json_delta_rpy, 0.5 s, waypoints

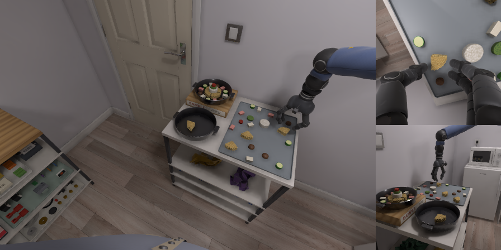R 873 -289 78, 0 0 -100, 51 86 0, 49, tips 0 -37 177, 15 35 178, -15 34 178. Camera 133 20 741, 63 22 -75, 32 -95 -1

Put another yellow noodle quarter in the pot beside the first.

{"arm": {"position": {"x": -1.8, "y": 2.8, "z": -46.2}, "rotation": {"roll": -0.2, "pitch": -0.4, "yaw": 1.3}, "grip": 0.38, "thumb": {"thumb_x": 0.0, "thumb_y": -3.5, "thumb_z": 0.0}, "index": {"index_x": 0.0, "index_y": 4.0, "index_z": 0.0}, "middle": {"middle_x": 0.0, "middle_y": 5.0, "middle_z": 0.0}}}
